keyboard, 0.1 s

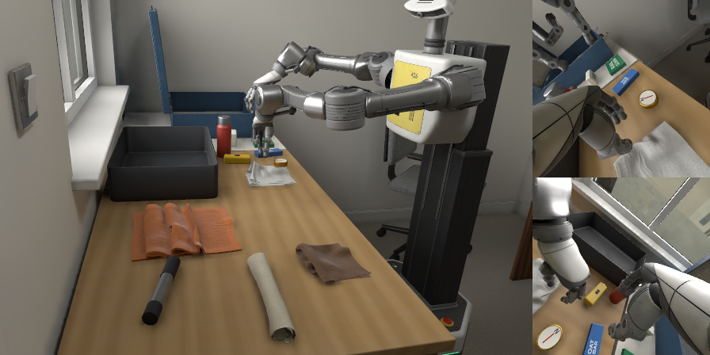R 3 357 1625, 0 100 0, -97 0 -23, 59, tips 12 13 134, 26 88 135, 7 89 136, -11 44 71. L 18 480 1491, 2 99 -10, 20 -11 -97, 37, tips 14 -24 134, 26 -77 135, 7 -78 135, -11 -44 71. Base. Camera 551, 2 36 93, 100 -5 0

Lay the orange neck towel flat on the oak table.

R> x1 L> x1
